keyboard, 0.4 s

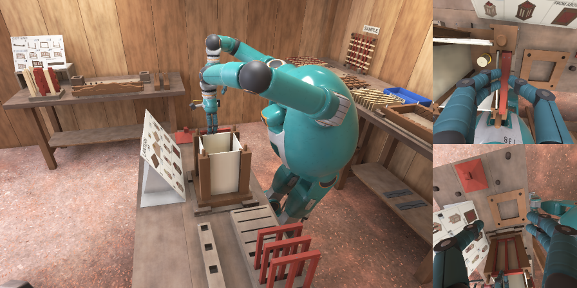R -15 475 1268, 0 100 -1, 100 0 5, 73, tips 0 -46 146, 12 45 146, -12 45 146. L -26 542 987, 2 100 -3, -23 3 97, 7, tips 0 12 145, 12 -12 146, -12 -12 146. Base. Camera 766, 0 53 85, 100 1 0

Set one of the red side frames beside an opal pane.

L> r8 x6 thumb 0 30 17 index 0 -27 13 middle 0 -25 13
